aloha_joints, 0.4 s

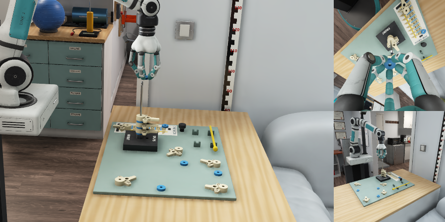R joints -21 6 108 0 65 22, 493 169 300, 1 0 -100, 100 -1 1, 26, tips 0 -20 147, 20 -7 146, 13 17 146, -12 17 147, -18 -6 146. Torso joints 691. Base. Camera 529 -1547 802, 3 94 -35, 100 -1 6
[-0.370, 0.110, 1.888, -0.002, 1.137, 0.384, 0.16, 0.000, -0.020, 0.147, 0.020, -0.007, 0.146, 0.013, 0.017, 0.146, -0.012, 0.017, 0.147, -0.018, -0.006, 0.146, 0.691, 0.000, 0.000, 0.000]

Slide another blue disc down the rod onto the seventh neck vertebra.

[-0.410, 0.108, 1.920, 0.006, 1.112, 0.408, 0.14, 0.000, -0.019, 0.146, 0.020, -0.007, 0.146, 0.012, 0.016, 0.146, -0.011, 0.016, 0.146, -0.017, -0.006, 0.146, 0.691, 0.000, 0.000, 0.000]
